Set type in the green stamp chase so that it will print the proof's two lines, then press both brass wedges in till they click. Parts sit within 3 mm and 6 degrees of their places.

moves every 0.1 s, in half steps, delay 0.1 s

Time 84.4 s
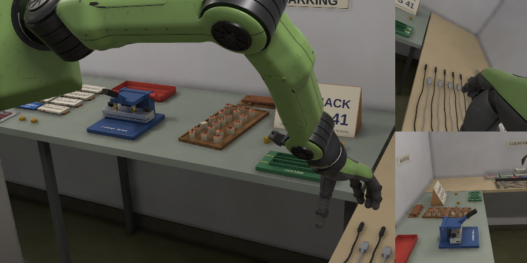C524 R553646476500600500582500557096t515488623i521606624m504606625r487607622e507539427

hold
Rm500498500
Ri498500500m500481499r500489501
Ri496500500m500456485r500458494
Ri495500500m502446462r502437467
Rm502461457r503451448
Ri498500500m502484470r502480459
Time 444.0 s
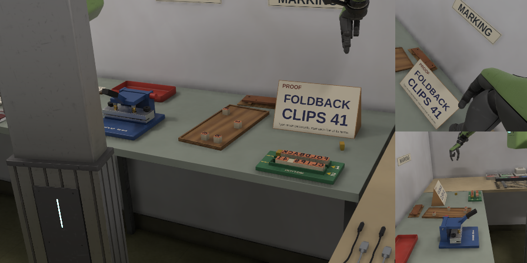C524 R596621652499600500514500599017t515524625i516569626m506543574r490540566e531547615

R500560500e499550496
R500556500e501548498
R502548501e500546500
R502546501e500546500
R502546501e500546500
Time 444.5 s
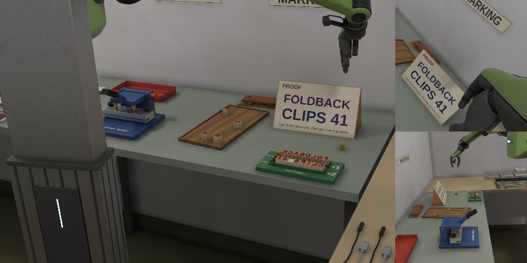C524 R596635652500600500514500599017t515524625i516569626m506543574r490540566e531560615

R502548501e500546500
R502548501e500546500
R502548501e500546500
R502548501e500546500
R502548501e500546500
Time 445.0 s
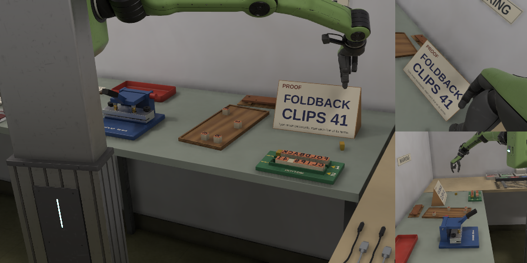C524 R596648652500600500514500599017t515524625i516569626m506543574r490540566e531573615

R502548501e500546500
R502548501e500546500
R502548501e500546500
R502546501e500546500
R502546501e500546500
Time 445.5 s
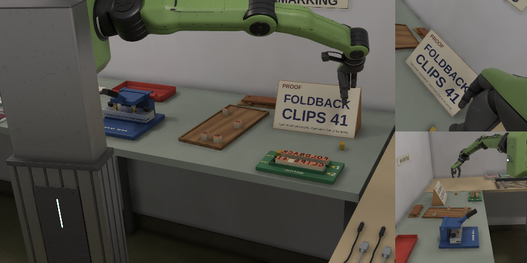C524 R596661652500600500514500599017t515524625i516569626m506543574r490540566e531588615

R502548501e500546500
R502546501e500546500
R500548500e500546500
R500546500e500546500
R500548500e500546500
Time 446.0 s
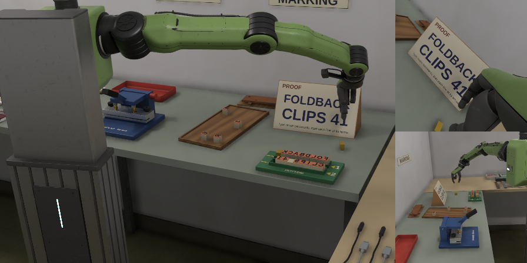C524 R596672652500600500514500599017t515524625i516569626m506543574r490540566e531598615

R502550501e500546500
R502548501e500546500
R502546501e500546500
R502540501e499544502
R501534502e501542502
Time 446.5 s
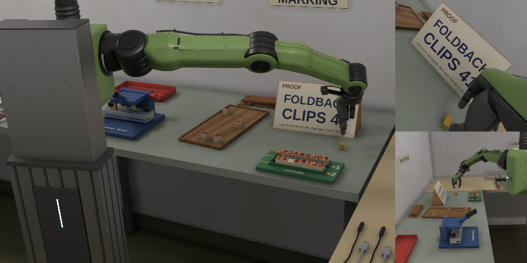C524 R596686652500600500514500599017t515524625i516569626m506543574r490540566e531613615

R499524502e499530502
R500516500e501516498
R498508499
hold
hold
